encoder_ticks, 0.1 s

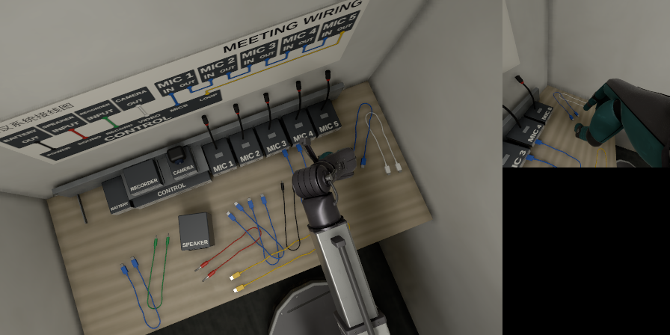R joints 4 105 212 -39 -92 97, 765 -172 422, 31 -7 -95, -19 -98 1, 14, tips 15 25 122, 15 70 123, 6 36 87, -8 32 78, -18 32 70. Torso joints 699. Base. Camera 662 123 1404, 17 -7 -98, -42 -91 0
2096,3248,212,1600,1006,3147,14,15,25,122,15,70,123,6,36,87,-8,32,78,-18,32,70,699,0,0,2048

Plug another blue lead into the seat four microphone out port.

2097,3247,213,1601,1006,3146,13,15,25,122,15,70,123,6,36,87,-8,31,78,-18,32,70,699,25,-15,2048
